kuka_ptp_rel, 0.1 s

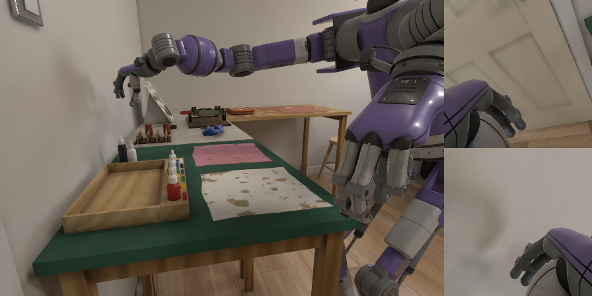R joints 110 28 -73 60 15 -82 79, 752 -321 212, 28 -33 -90, 60 -67 43, 43, tips 15 18 124, 24 75 125, 6 76 125, -10 40 66. L joints 37 48 6 130 33 -100 40, 450 344 123, -1 0 -100, -94 -34 1, 43, tips 15 -18 124, 24 -76 125, 6 -76 125, -10 -41 66. Torso joints 383. Base. Camera 678 544 259, -26 -93 -26, -96 28 -3

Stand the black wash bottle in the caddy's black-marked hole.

R: PTP_REL {A1 -1.91, A2 -0.65, A3 4.47, A4 0.45, A5 -3.38, A6 -0.35, A7 -1.83}
R: GRIP(42.7)
L: PTP_REL {A1 -0.20, A2 -0.05, A3 0.09, A4 0.08, A5 -0.28, A6 0.53, A7 0.06}
L: GRIP(42.9)
SET_torso({t1 -9.0})
